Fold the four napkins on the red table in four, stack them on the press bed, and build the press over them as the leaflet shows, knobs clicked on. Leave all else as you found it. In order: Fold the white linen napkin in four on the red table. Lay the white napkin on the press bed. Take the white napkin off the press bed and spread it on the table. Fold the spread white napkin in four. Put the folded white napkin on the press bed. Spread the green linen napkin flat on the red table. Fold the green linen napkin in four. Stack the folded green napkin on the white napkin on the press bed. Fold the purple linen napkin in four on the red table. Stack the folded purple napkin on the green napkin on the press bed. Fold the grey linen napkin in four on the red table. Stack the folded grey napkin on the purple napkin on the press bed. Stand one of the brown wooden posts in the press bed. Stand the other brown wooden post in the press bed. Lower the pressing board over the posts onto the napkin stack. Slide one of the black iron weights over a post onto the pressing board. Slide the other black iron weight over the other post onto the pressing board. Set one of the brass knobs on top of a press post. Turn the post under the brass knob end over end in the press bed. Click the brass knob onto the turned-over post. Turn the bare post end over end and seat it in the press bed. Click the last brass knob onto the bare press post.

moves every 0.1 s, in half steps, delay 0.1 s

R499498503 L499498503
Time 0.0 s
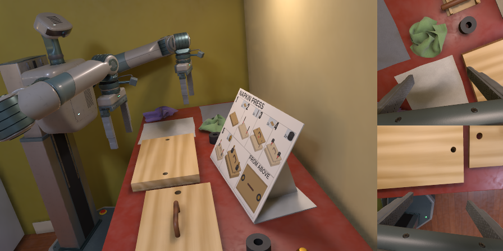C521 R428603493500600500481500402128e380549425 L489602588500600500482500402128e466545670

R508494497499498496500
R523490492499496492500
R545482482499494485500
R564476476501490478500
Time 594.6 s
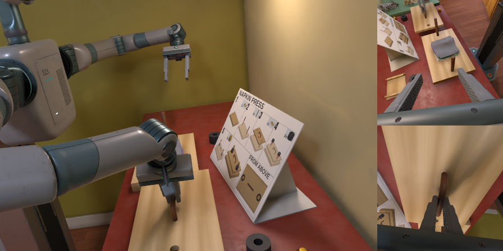C521 R475621421498588547400500496013e417544331 L478575583490572431401500514085e402534651

hold
hold
hold
R496470499
R494444502
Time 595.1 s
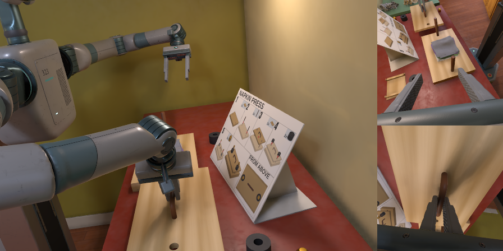C521 R475620421498588547400500496013e417544331 L478575583490572431401500514085e402534651

R492412503
R489394506
R489390510e502464499
R486396513
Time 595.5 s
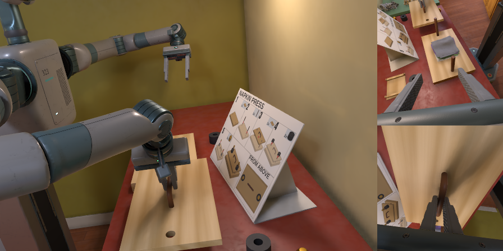C521 R474607422498588547400500497013e416539330 L478575583490572431401500514085e402534651

R485414518
R484428527
R480440547
R478448571
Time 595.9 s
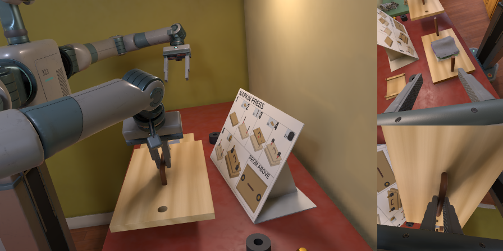C521 R472594425498588547400500497013e417535331 L478575583490572431401500514085e402534651

R477458593
R478466607e583488543
R478476609e587488550
R480484606e589490556
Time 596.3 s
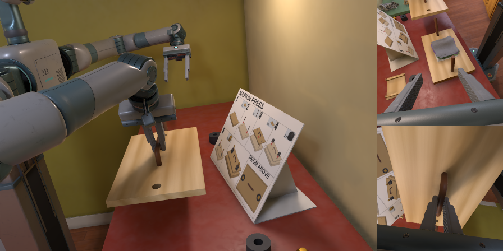C521 R469588440499588547400500497013e429533337 L478575583490572431401500514085e402534651

R480490602e586494559
R483492599e586496566
R485492598e586498572
R486492600e586498578
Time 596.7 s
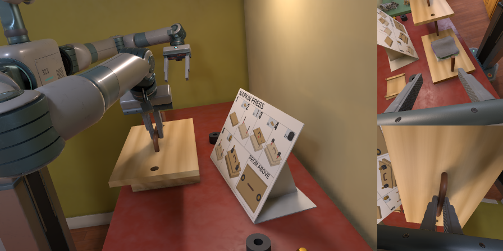C521 R466587458499588547400500497013e443533347 L478575583490572431401500514085e402534651

R486494600e584496583
R486494602e582492590
R486494600e578496592
R486492600e573494595 Le506496500
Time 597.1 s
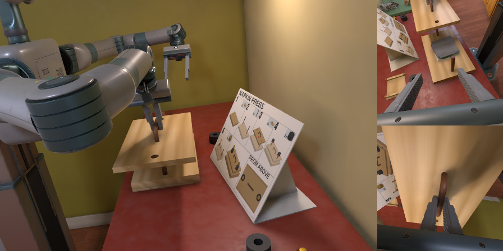C521 R465587475498588547400500497013e457532361 L478576583490572431401500514085e402533651

R486492600e568494599
R488494599e564494601 Le506506500
R488494599e558494601
R490494599e552492603
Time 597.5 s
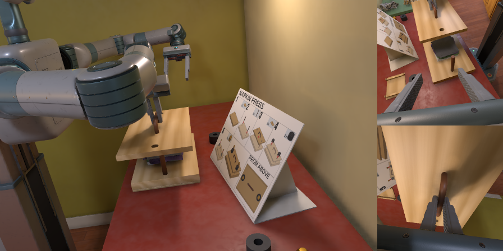C521 R463587492498588547400500497013e468531378 L478576584490572431401500514085e402533651

R489498597
R490502594
R491508590
R492512581
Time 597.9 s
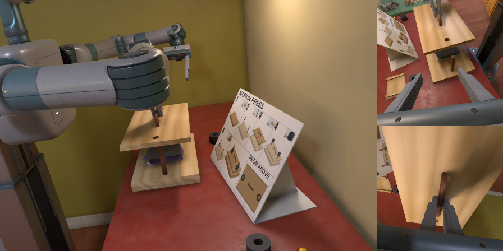C521 R462588509498588547400500497013e476531395 L478576584490572431401500514085e402534651

R493510566
R494506549
R495502527
hold
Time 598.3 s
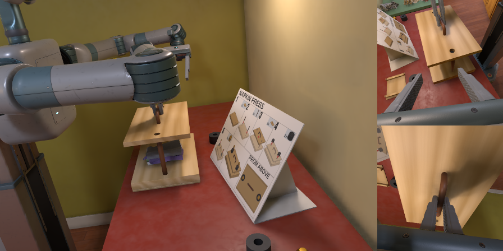C521 R461591520498588547400500497013e479533406 L478576584490572431401500514085e402534651

hold
hold
hold
hold
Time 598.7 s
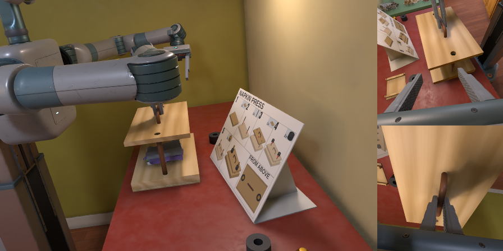C521 R461591521498588547400500496013e479533406 L478575583490572431401500514085e402534651

hold
R497492497
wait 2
R496496495
R496500495
R496506495
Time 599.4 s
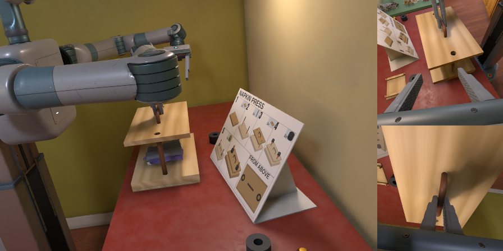C521 R461591521498588547400500496013e479533406 L478575584490572431401500514085e402534651

R498508494
R499508496
R499508496
R497508497
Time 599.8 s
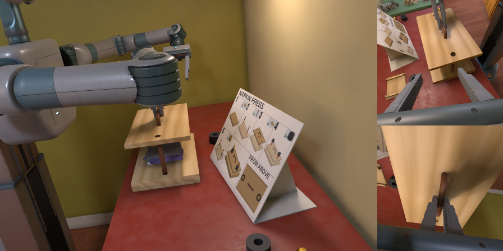C521 R461594521498588547400500496013e479535406 L478575583490572431401500514085e402534651

R497508497
R497508497
R497508497
R497508497e500500500
